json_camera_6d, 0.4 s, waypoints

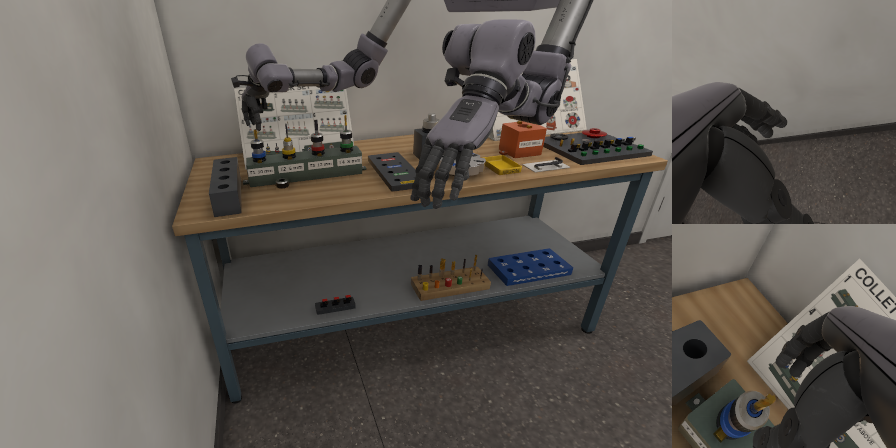R -262 -322 1272, 4 87 49, -49 -41 77, 60, tips 15 9 124, 24 84 126, 5 84 126, -11 40 66, -27 38 59. L 176 -65 647, 5 87 49, 75 -36 56, 96, tips 15 12 123, 26 -105 124, 5 -106 125, -16 -106 122, -40 -102 103. Base. Camera 1357, -5 -87 -49
{"right": {"position": [-0.262, -0.322, 1.272], "rotation": [-0.870, 0.275, -0.408, -0.491, -0.411, 0.769], "gripper": 0.060, "thumb": [0.015, 0.009, 0.124], "index": [0.024, 0.084, 0.126], "middle": [0.005, 0.084, 0.126], "ring": [-0.011, 0.040, 0.066], "little": [-0.027, 0.038, 0.059]}, "left": {"position": [0.176, -0.065, 0.647], "rotation": [-0.660, -0.343, 0.669, 0.750, -0.359, 0.555], "gripper": 0.096, "thumb": [0.015, 0.012, 0.123], "index": [0.026, -0.105, 0.124], "middle": [0.005, -0.106, 0.125], "ring": [-0.016, -0.106, 0.122], "little": [-0.040, -0.102, 0.103]}, "base": [0.000, 0.000, 0.000]}

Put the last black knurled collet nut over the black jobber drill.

{"right": {"position": [-0.274, -0.343, 1.261], "rotation": [-0.850, 0.239, -0.469, -0.526, -0.403, 0.748], "gripper": 0.050, "thumb": [0.015, 0.013, 0.124], "index": [0.024, 0.080, 0.126], "middle": [0.005, 0.081, 0.126], "ring": [-0.011, 0.040, 0.067], "little": [-0.027, 0.037, 0.059]}, "left": {"position": [0.176, -0.065, 0.647], "rotation": [-0.660, -0.343, 0.669, 0.750, -0.359, 0.555], "gripper": 0.096, "thumb": [0.015, 0.012, 0.123], "index": [0.026, -0.105, 0.124], "middle": [0.005, -0.106, 0.125], "ring": [-0.016, -0.106, 0.122], "little": [-0.040, -0.102, 0.103]}, "base": [0.000, 0.000, 0.000]}
